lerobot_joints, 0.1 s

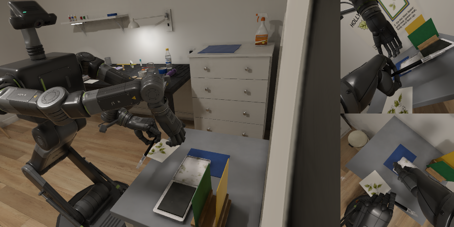R joints 89 -1 -67 30 79 -88 25, 605 -4 142, -57 16 -81, 82 20 -54, 0, tips 65 96 80, 23 80 105, 5 84 111, -13 78 106, -32 69 91. L joints 64 13 -79 98 -2 -92 83, 561 -7 90, 45 7 -89, -88 -11 -45, 0, tips 17 -39 105, 18 -59 107, 6 -44 63, -10 -42 56, -22 -42 51. Torso joints 267. Base. Camera 967 -565 562, -45 77 -45, 89 44 -12
{"right_j1.pos": 88.7, "right_j2.pos": -1.3, "right_j3.pos": -67.2, "right_j4.pos": 29.5, "right_j5.pos": 78.8, "right_j6.pos": -87.8, "right_j7.pos": 25.0, "right_grip.pos": 0, "right_thumb_x.pos": 64.7, "right_thumb_y.pos": 96.0, "right_thumb_z.pos": 79.7, "right_index_x.pos": 23.4, "right_index_y.pos": 80.2, "right_index_z.pos": 104.9, "right_middle_x.pos": 5.1, "right_middle_y.pos": 84.0, "right_middle_z.pos": 110.9, "right_ring_x.pos": -12.8, "right_ring_y.pos": 78.3, "right_ring_z.pos": 106.1, "right_little_x.pos": -31.5, "right_little_y.pos": 68.6, "right_little_z.pos": 91.3, "left_j1.pos": 64.2, "left_j2.pos": 12.9, "left_j3.pos": -79.4, "left_j4.pos": 98.3, "left_j5.pos": -2.0, "left_j6.pos": -92.0, "left_j7.pos": 82.7, "left_grip.pos": 0, "left_thumb_x.pos": 17.0, "left_thumb_y.pos": -38.8, "left_thumb_z.pos": 104.9, "left_index_x.pos": 18.4, "left_index_y.pos": -58.7, "left_index_z.pos": 107.0, "left_middle_x.pos": 6.3, "left_middle_y.pos": -44.2, "left_middle_z.pos": 62.9, "left_ring_x.pos": -10.4, "left_ring_y.pos": -42.0, "left_ring_z.pos": 56.4, "left_little_x.pos": -22.0, "left_little_y.pos": -41.7, "left_little_z.pos": 51.2, "t1.pos": 267.4, "forward.pos": 0.0, "left.pos": 0.0, "turn_left.pos": 0.0}

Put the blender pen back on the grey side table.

{"right_j1.pos": 88.7, "right_j2.pos": -1.3, "right_j3.pos": -67.2, "right_j4.pos": 29.5, "right_j5.pos": 78.8, "right_j6.pos": -87.8, "right_j7.pos": 25.1, "right_grip.pos": 0, "right_thumb_x.pos": 64.7, "right_thumb_y.pos": 96.1, "right_thumb_z.pos": 79.6, "right_index_x.pos": 23.2, "right_index_y.pos": 80.2, "right_index_z.pos": 104.4, "right_middle_x.pos": 5.1, "right_middle_y.pos": 83.3, "right_middle_z.pos": 110.4, "right_ring_x.pos": -12.7, "right_ring_y.pos": 78.5, "right_ring_z.pos": 106.1, "right_little_x.pos": -31.6, "right_little_y.pos": 68.7, "right_little_z.pos": 91.4, "left_j1.pos": 63.7, "left_j2.pos": 9.4, "left_j3.pos": -76.5, "left_j4.pos": 93.1, "left_j5.pos": 6.1, "left_j6.pos": -90.3, "left_j7.pos": 79.0, "left_grip.pos": 0, "left_thumb_x.pos": 17.8, "left_thumb_y.pos": -44.7, "left_thumb_z.pos": 102.0, "left_index_x.pos": 19.3, "left_index_y.pos": -53.0, "left_index_z.pos": 104.9, "left_middle_x.pos": 6.4, "left_middle_y.pos": -44.3, "left_middle_z.pos": 62.9, "left_ring_x.pos": -10.6, "left_ring_y.pos": -42.2, "left_ring_z.pos": 56.3, "left_little_x.pos": -21.2, "left_little_y.pos": -40.8, "left_little_z.pos": 51.7, "t1.pos": 267.4, "forward.pos": 0.1, "left.pos": 0.1, "turn_left.pos": 0.0}
